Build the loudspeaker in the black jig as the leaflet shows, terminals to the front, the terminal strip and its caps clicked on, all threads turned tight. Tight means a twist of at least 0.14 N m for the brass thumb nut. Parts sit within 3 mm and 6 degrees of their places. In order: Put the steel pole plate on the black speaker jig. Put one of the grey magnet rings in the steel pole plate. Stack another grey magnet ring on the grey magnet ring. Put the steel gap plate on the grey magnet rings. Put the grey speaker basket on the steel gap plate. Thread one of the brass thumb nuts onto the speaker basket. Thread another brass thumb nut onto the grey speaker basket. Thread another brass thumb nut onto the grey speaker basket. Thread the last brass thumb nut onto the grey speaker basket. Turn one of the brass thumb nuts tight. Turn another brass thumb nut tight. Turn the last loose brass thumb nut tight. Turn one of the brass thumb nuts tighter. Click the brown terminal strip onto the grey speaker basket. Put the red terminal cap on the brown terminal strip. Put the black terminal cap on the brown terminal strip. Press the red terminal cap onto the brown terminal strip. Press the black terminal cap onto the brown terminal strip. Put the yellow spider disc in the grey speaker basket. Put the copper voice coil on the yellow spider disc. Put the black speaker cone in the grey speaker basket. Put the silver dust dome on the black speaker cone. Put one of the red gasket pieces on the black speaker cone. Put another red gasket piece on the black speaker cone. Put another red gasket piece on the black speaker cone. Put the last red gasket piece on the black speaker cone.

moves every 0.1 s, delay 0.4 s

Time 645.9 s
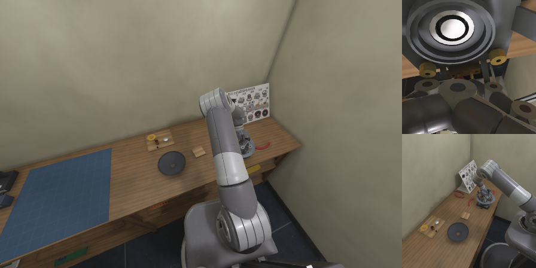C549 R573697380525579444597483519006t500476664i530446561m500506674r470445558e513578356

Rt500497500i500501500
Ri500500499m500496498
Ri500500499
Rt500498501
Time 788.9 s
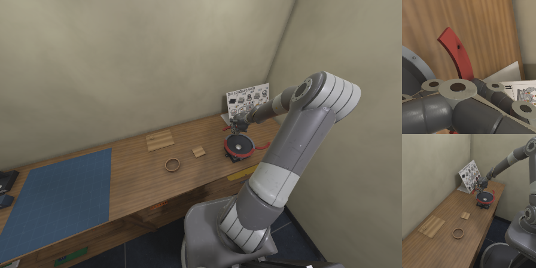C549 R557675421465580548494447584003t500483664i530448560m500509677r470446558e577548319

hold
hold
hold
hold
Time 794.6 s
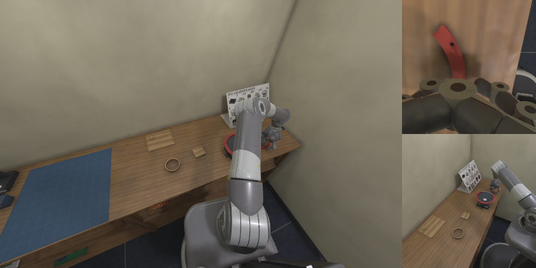C549 R623706402504599489536488407013t500479668i530447561m500516678r470446558e549589361

hold
hold
hold
hold
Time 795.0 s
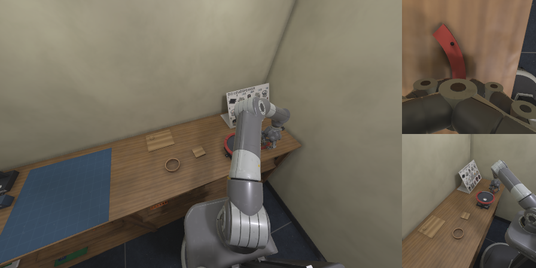C549 R623706402504599489536488407012t500465669i530447561m500501671r470446558e549589361

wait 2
R501505498501500500500t500500499
R501509497503500501500
R501509498
R501506500t500501499
hold
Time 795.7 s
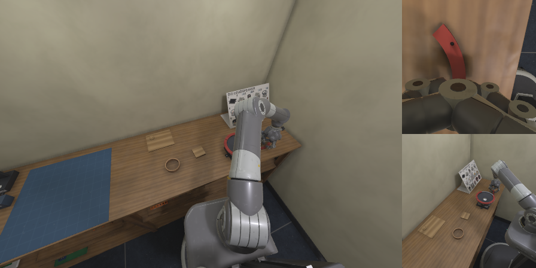C549 R623707402504599489536489407014t500463669i530447561m500500671r470446558e549589361

R499501501t500501499
hold
R500500501
hold
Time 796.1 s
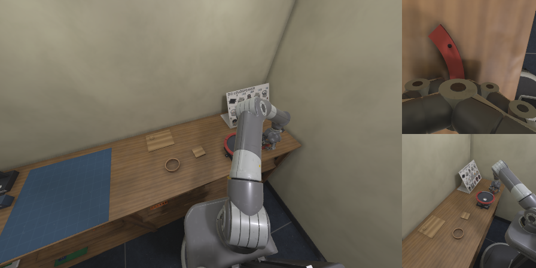C549 R623710401503600491536491407013t500464667i530447561m500500671r470446558e550590361

hold
Rt500508499
hold
Rt500508499
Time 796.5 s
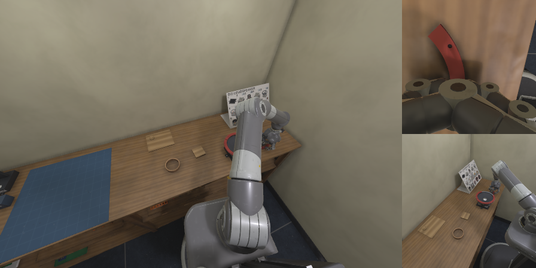C549 R623710402503600492536491407012t500465667i530447561m500500671r470446558e550590361

Rt500508499
Rt500508498m500499499
Rt500508498m500497499
Rt500508498m500495498
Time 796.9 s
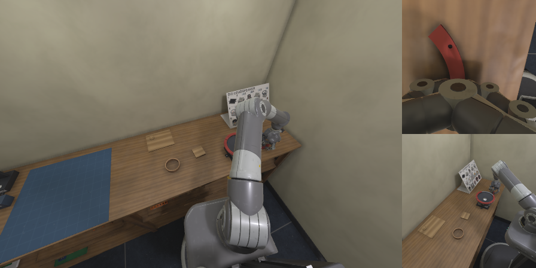C549 R623710402503600492536491407007t500471666i530447561m500501671r470446558e550590361

Rt500508498
Rt500508498
hold
hold
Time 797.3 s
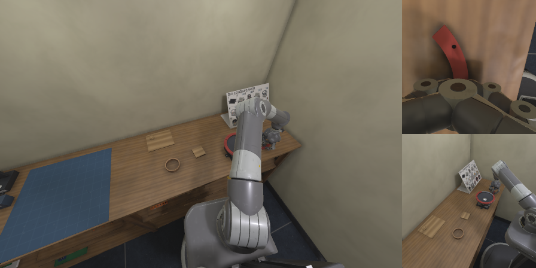C549 R623710402503600492536491407006t500474666i530447561m500503672r470446558e550590361

R500501499
hold
R500500499
R500499499
R500497499
R500496499
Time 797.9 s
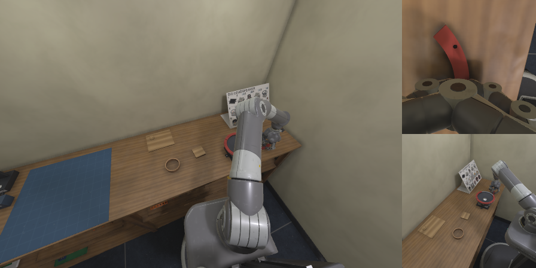C549 R623710402503600492536491407006t500475667i530447561m500504673r470446558e550590361

R500497500
hold
hold
hold
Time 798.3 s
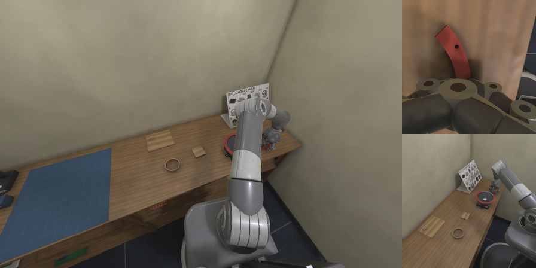C549 R623709402503600492536491407005t500476667i530447561m500505674r470446558e550589361

R500490500
R500479500500499500500
R497467500501496500500
R493459500501491499500
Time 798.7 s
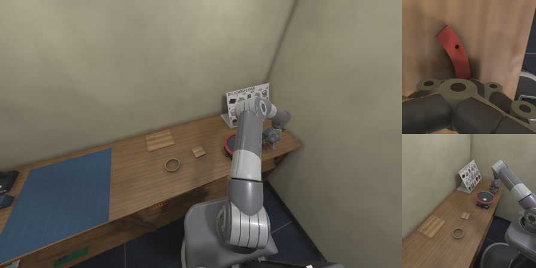C549 R623708402503600492536491407005t500476667i530447561m500505674r470446558e550589361

R487454500501484498500
R482455500501478498500
R478459501500472497500
R476465501500468496500
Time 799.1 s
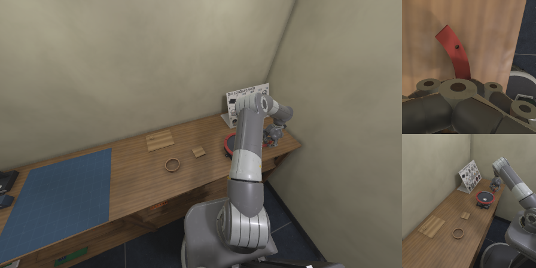C549 R621693402505600494545492411005t500476667i530447561m500506674r470446558e547579358

R474475501499466495500
R474483501498466495500
R474491501498466494500
R475496501498467493500
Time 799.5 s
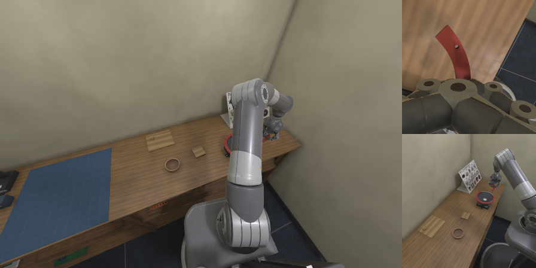C549 R613677402511599499574491434005t500477667i530447561m500506674r470446558e538562348

R474499501497467493500
R474501501496467493500
R475508501495468492500
R477515501496471492500
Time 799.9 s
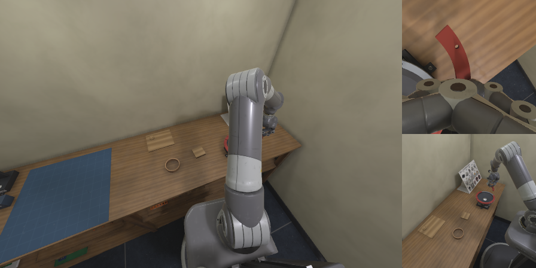C549 R601672403521598505597480486005t500477666i530447561m500506674r470446558e531551340

R484519501497482495500
R494519500499493498500
R499513500500498500500
hold
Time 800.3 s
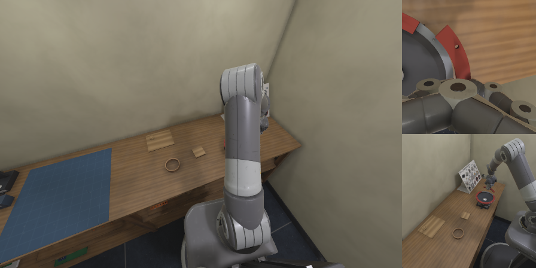C549 R591676404528595510591470528005t500477666i530447561m500506674r470446558e525547336

hold
hold
hold
R500503500500500501500
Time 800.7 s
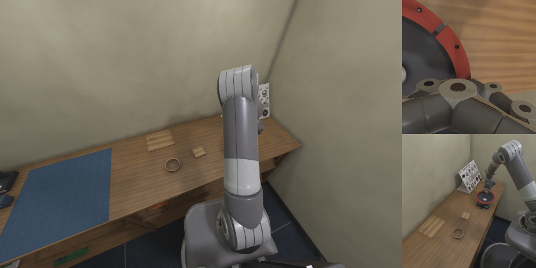C549 R590681404529595511589469535005t500477666i530447561m500506674r470446558e525549338

R500506500499500502500
R500506501499500502500
R500504501
R500504499
R500505499
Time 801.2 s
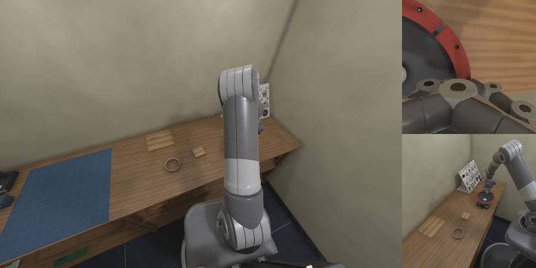C549 R590682404527596510589471535005t500477666i530447561m500506674r470446558e526550338

hold
hold
R500500500
hold
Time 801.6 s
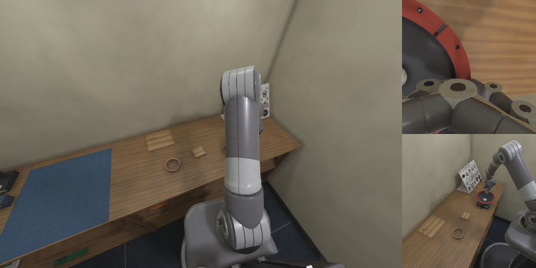C549 R590684404527596510589472535005t500477666i530447561m500506674r470446558e527551340

hold
hold
Rt500495501m500506502
Rt500496499
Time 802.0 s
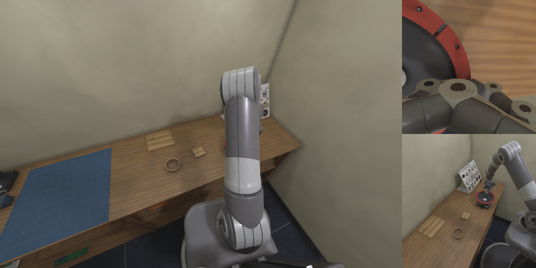C549 R590685404527596510589472535005t500477666i530447561m500506674r470446558e527551339

hold
Rt500496499m500503502
Rt500498500m500501501
Rm500500501
Rm500500501
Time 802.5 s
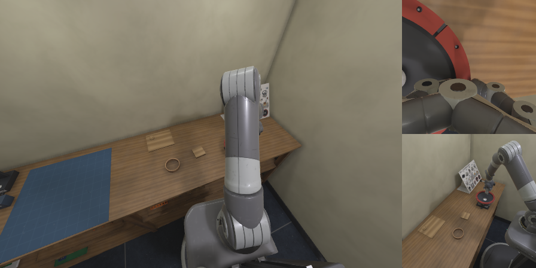C549 R590685404527596510589471535013t500474666i530447561m500511675r470446558e527551339

hold
Rm500501501
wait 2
R500491500t500499502
R499481499
R496470491t500499502
R493464482
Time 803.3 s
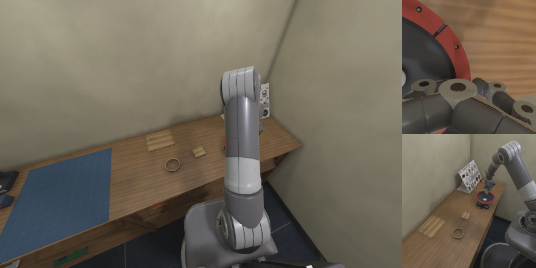C549 R590685404527596510589471535017t500472666i530447561m500513678r470446558e527551340

R488463474
R486465468
R485467466
R486469467
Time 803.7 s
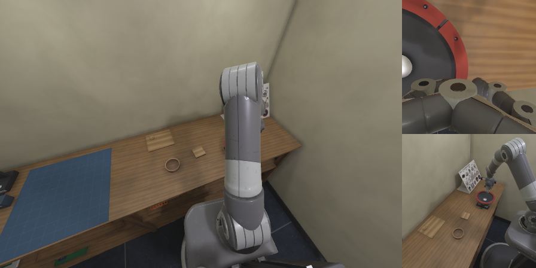C549 R588673400527596511589471535019t500470668i530447561m500513678r470446558e525544331

R489475474
R492483482
R496492491
hold
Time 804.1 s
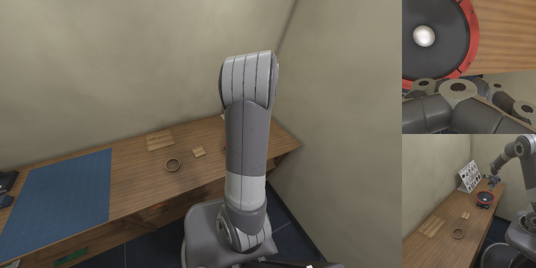C549 R581657384526596511589471535019t500470668i530447561m500513678r470446558e522532311

hold
hold
Ri500500501r500500501
Rt500493504i500495527m500511504r500495527
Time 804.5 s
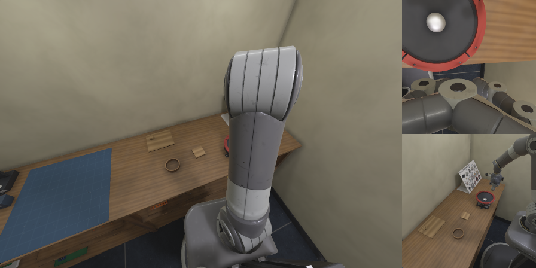C549 R579654381526596511589471535019t500470668i530447561m500513678r470446558e523529304

Rt500475511i500516585m500533507r500514585
Rt500452510i500576616m500561503r500572617
Rt500450504i500639587m500559498r500647588
Ri500621538m500540494
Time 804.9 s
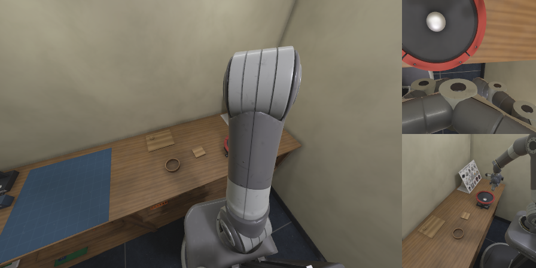C549 R580654381527596510589472535029t500466671i530442577m500519681r470441575e523529304

Rt500478496m500522494
Rt500489497i500533491r500530491
hold
hold
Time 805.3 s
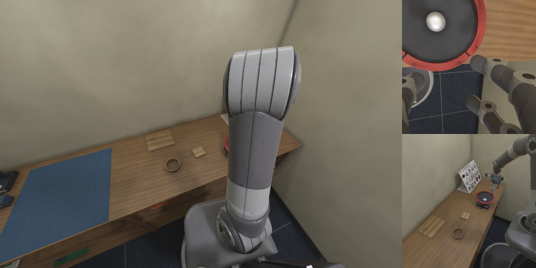C549 R580654381527596510589471535144t500415678i530568685m500583681r470573685e523529304

hold
hold
hold
hold
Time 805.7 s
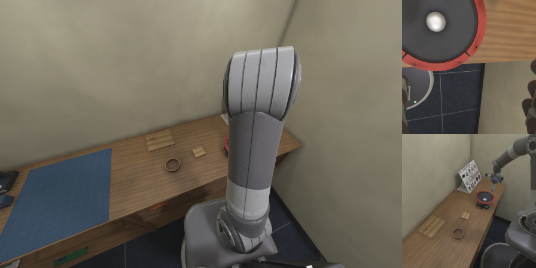C549 R580654381527596510589472535152t500408676i530589678m500590678r470590678e523529304

hold
hold
hold
hold
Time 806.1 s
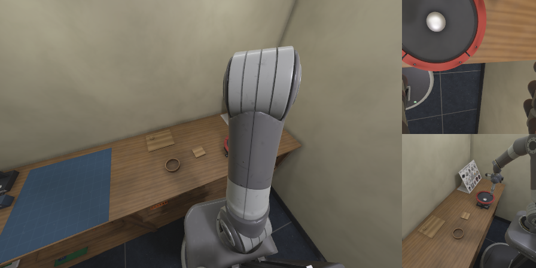C549 R580654381527596510589472535152t500407676i530590678m500590678r470591678e523529304

hold
hold
hold
